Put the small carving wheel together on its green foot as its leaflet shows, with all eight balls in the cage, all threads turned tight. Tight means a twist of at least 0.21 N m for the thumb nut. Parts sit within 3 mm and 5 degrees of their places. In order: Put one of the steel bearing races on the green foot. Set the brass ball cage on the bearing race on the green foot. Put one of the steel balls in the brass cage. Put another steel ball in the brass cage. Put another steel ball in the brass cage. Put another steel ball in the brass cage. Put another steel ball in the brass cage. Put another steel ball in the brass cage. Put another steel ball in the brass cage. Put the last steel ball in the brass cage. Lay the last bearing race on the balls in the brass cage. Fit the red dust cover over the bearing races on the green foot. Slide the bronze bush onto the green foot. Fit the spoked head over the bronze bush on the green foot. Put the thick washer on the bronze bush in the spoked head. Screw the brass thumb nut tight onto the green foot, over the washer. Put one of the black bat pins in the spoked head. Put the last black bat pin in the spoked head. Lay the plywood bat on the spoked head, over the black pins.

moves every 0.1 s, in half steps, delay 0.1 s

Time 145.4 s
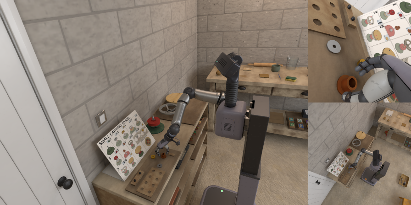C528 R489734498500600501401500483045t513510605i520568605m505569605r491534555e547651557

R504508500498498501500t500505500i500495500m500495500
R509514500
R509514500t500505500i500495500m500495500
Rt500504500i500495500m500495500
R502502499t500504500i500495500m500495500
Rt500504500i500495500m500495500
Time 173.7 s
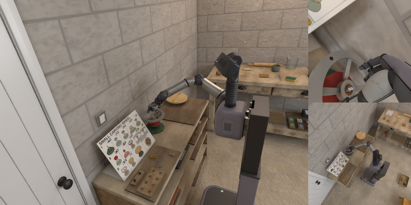C528 R475700581496600505408494540046t513499604i512578605m506537563r492534555e570639583

R567478417497496497500t500509492i500495494
R574488407t500508498i501493499m500500498r500500499
R579496403498496496500t500502496i500498496m499500500r500499500
R581498402t500503499i500497499m500500499r500500499e529468496
R580500400498496496500t500496498i500503496m500500501r500500501
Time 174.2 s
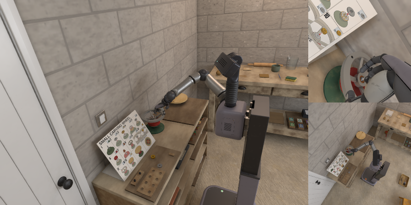C528 R490697563497600503407496538028t513511593i513567594m505537562r492534555e578630584

R580500400497496497500t500500499i500501499
R579502403496496495500t500506498i501494498m500500499r500500499
R576510406t500501499i500499500m499500500r500500499e503478483
R557528428498498495500t501506498i501494498m500500498r500500498
R538544452498498496500t500496499i499504499m500500501r500500501
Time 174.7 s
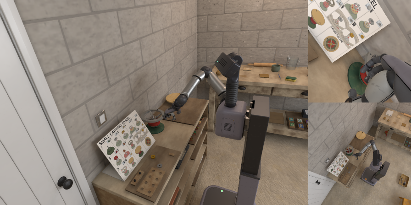C528 R508698542499600501406499535025t513513591i513565592m505537562r492534555e582624581

R518538476
R507522490
hold
hold
hold
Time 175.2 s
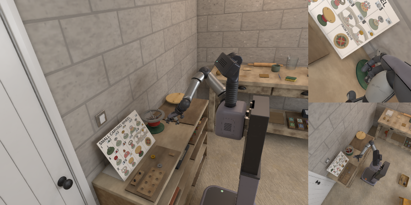C528 R512704538500600500406500535030t513510591i513569591m505537562r492534555e579625580

hold
hold
hold
R498500501
hold
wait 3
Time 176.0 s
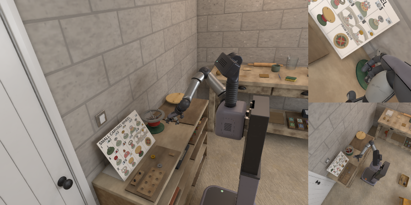C528 R511704538500600500406500535030t513510591i513569591m505537562r492534555e579625580

B501504504
B503515515
B505530530
B506544544
B508553553
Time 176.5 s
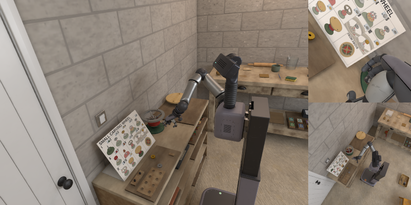C528 R501704521500600500404500527030t513510591i513569591m505537562r492534555e565625567

B508556556
B508552553
B506544545
B505532533
R506498504 B502516517
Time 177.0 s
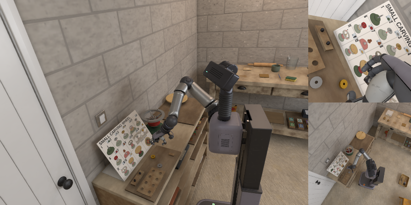C528 R484704481501600501401501511030t513510591i513569591m505537562r492534555e541625541

hold
hold
hold
hold
hold
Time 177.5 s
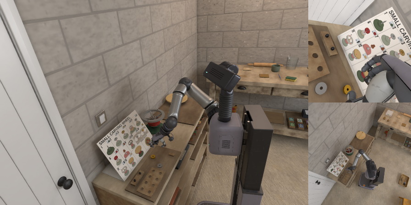C528 R483704479500600500400500509030t513510591i513569591m505537562r492534555e537625536

hold
hold
R502518499
R501540497
R500568496
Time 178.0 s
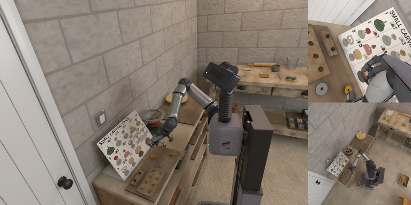C528 R483707478500600500400500509030t513510591i513569591m505537562r492534555e536626536

R500588496
R501604497
R503610497e449570488
R503608497
R501600497
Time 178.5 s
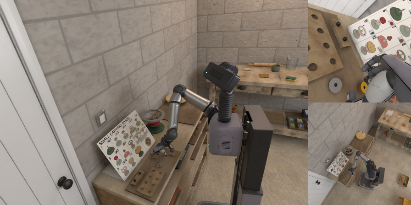C528 R483726478501600500400501509030t513510591i513569591m505537562r492534556e528634533

R501580497
R501560497
R501534497
hold
hold
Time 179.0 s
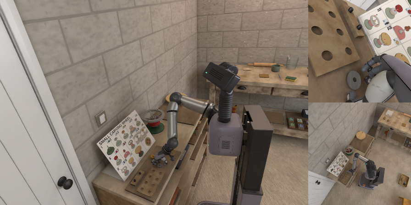C528 R483741478501600500400500509030t513510591i513569591m505537562r492534556e521647530

hold
R503506497t500503500i500496500
R503510497499498503500t501505500i501495501
R503510497i501495500
Rt501504500i501495500
R501502497t500503500i500495500
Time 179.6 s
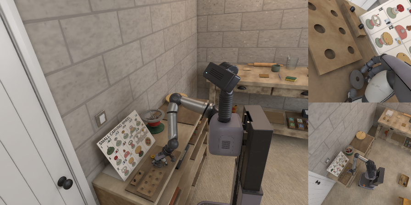C528 R483743477499600500400499508023t513514591i514564591m505537562r492534556e520649530

Ri500495500
Rt500502500i500495500
Rt500502500i500495500
Rt500501500i500500501
Ri500499500m500500499r500500499
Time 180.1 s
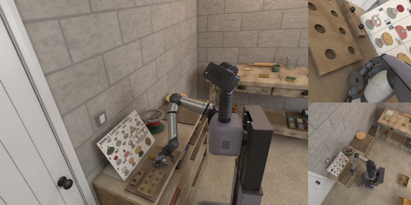C528 R483743477499600500400499508017t513517591i514558591m505537562r492534555e520649530

Rt500503499i500496499m500500497r500500497
Rt501504499i501495498
Rt501506499i501493498m500500497
Rm500500497r500500498
Rr500500498
Rm500500497r500500498
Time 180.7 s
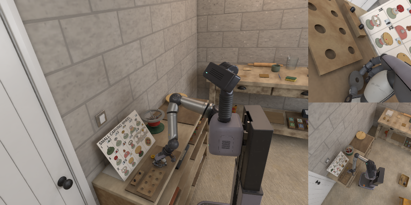C528 R483743477499600500400499508016t514518591i514558591m505537557r492534551e520649530

R500494500
R502486499m500500498r500500498
R501478497m500500498
R502472499500502500500
R500458509500504500500m500501498r500501498
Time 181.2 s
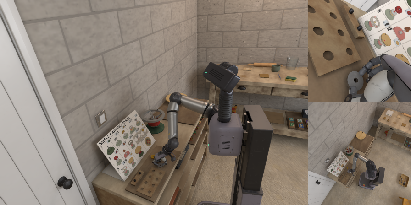C528 R483740477499600500400499508016t514518591i514558592m505537554r492534549e521647531

R497442523500508500500
R497438556500512500500
R497440589500514500500
R495448614500516500500r500501499
R493452624500516500500
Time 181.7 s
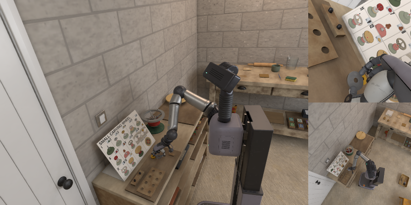C528 R482729489499600500401499516016t514518591i514557592m505538553r492535547e528639537

R494456626502514499500
R493458624502514499500
R493458624502514499500
R494458626500516500500
R492456627500516500500e579502543
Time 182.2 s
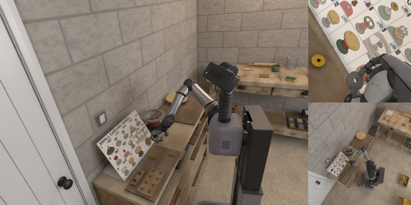C528 R480718520499600500404500528016t514518591i514557592m505538553r492536547e551633555

R492456627500516500500e574508537
R492458627502516499500t499505497
R492458627503516501500
R493456624503516501500
R493456624502514499500
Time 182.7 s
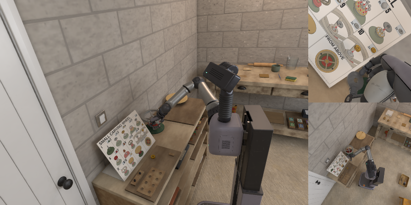C528 R478710546499600500408499538016t514519591i514558592m505538553r492536547e563635561

R494456626502514499500e531516515
R492458627502514499500
R492458627500516500500
R493464624501516502500
R494494613501518502500
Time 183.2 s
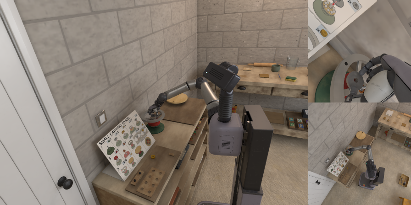C528 R475700577499600499413500549016t514519591i514558592m505538553r492536547e569638564

R495528595503518501500
R496552559502516499500e473522503
R497554528
R499538507
hold
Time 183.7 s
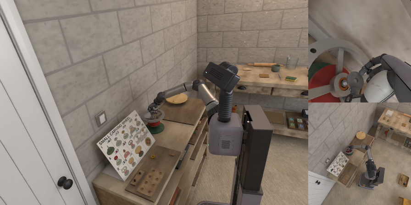C528 R474708590499600500418500557016t514519591i514558592m505538553r492536547e565641564

hold
hold
R501498497496502502500
R501498497493502503500
R500500500485500507500
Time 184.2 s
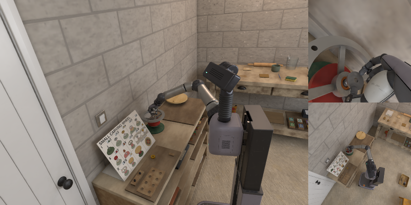C528 R474710590499600499419500558016t514519591i514558592m505538553r492536547e564642564

R500502500478500510500
R500502500475500512500
R502502499476500511500
R502500499482500508500
R501498497488500508500
